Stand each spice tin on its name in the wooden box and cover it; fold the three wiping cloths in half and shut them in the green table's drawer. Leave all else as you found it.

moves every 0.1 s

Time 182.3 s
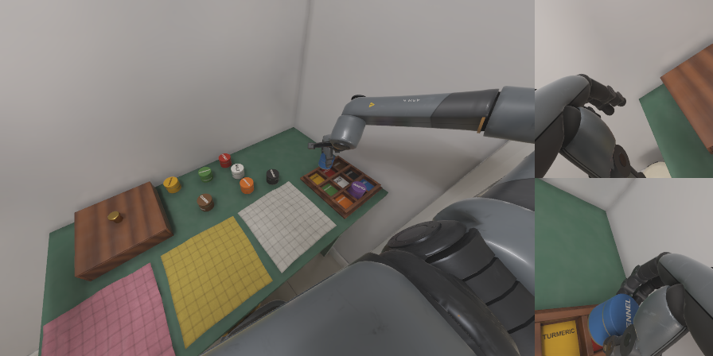C549 R558619379514599504511494599045t516516623i526577624m506577624r486542556e606533298 L360583266500600500566500425096t517513622i529394623m506393625r482393621e393592179 E474549

R532499488500505500500
R532500489500504500500
R533500489499504500500
R533500489499504500500
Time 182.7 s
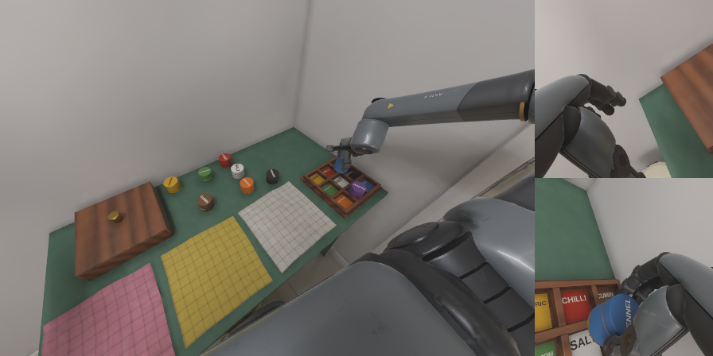C549 R573619374514599503518495598045t516516623i526577624m506577624r486542556e603520291 L361583266500600500566500425096t517513622i529394623m506393625r482393621e393592179 E474549

R533500489500504500500
R532500488500504500500
R532499488500504499500
R532499489500504499500
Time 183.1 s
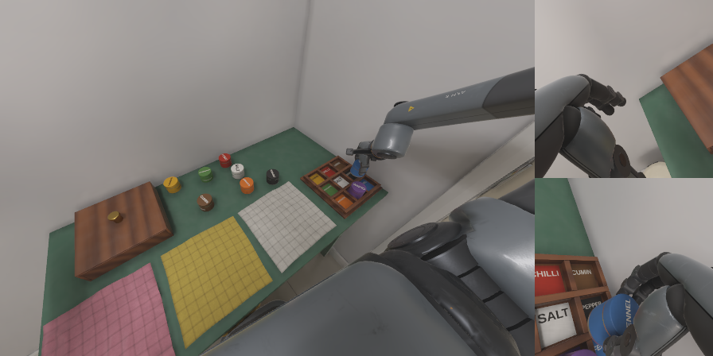C549 R587619369515599502523494597045t516516623i526577624m506577624r486542556e599511286 L360583266500600500566500425096t517513622i529394623m506393625r482393621e393592179 E474549

R530503490500504500500
R527507492500503500500
R520513495500502500500
R511519498
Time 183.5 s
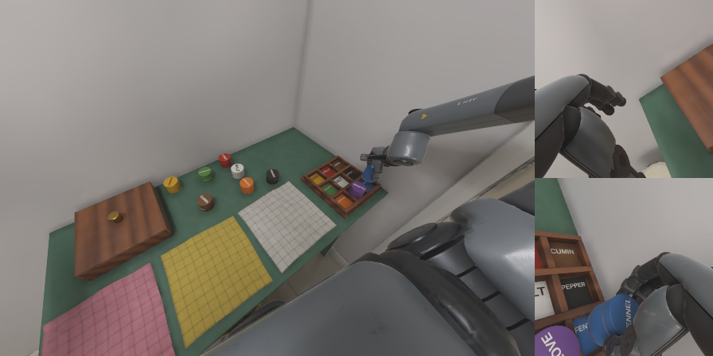C549 R597624366514599502527494596045t516516623i526577624m506577624r486542556e598510285 L360583266500600500566500425096t517513622i529394623m506393625r482393621e393592179 E474549

R506520500
R502515502
R500509501
R500503500
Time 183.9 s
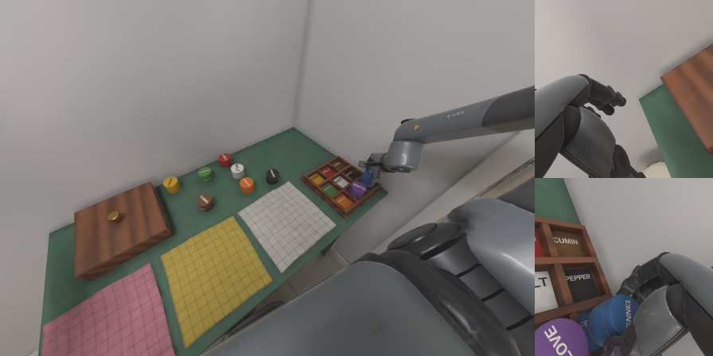C549 R598630366514599502527494596045t516516623i526577624m506577624r486542556e601515288 L360583266500600500566500425096t517513622i529394623m506393625r482393621e393592179 E474549

R500500500
hold
hold
R500501500
R500503499
